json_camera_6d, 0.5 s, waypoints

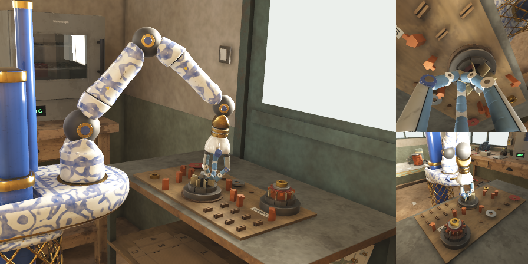R 54 154 1530, -13 96 27, -85 -24 48, 3, tips 0 -15 146, 5 3 145, -7 2 145. Base. Camera 583, 5 -97 -23
{"arm": {"position": [0.054, 0.154, 1.530], "rotation": [-0.520, 0.165, -0.838, -0.845, -0.243, 0.476], "gripper": 0.003, "thumb": [0.000, -0.015, 0.146], "index": [0.005, 0.003, 0.145], "middle": [-0.007, 0.002, 0.145]}, "base": [0.000, 0.000, 0.000]}

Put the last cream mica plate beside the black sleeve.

{"arm": {"position": [0.051, 0.160, 1.533], "rotation": [-0.520, 0.163, -0.839, -0.849, -0.202, 0.488], "gripper": 0.009, "thumb": [0.000, -0.014, 0.145], "index": [-0.013, 0.000, 0.134], "middle": [0.011, 0.001, 0.134]}, "base": [0.000, 0.000, 0.000]}
